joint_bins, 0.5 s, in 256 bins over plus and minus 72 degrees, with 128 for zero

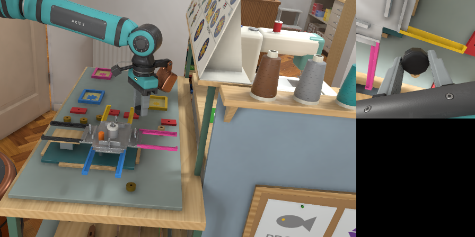R joints 24 18 79 0 82 -46, 778 -317 114, 0 0 -100, -37 93 0, 39. Camera 641 -1324 620, 22 86 -46, 97 -19 11

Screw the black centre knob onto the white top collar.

136 125 128 128 131 25 66
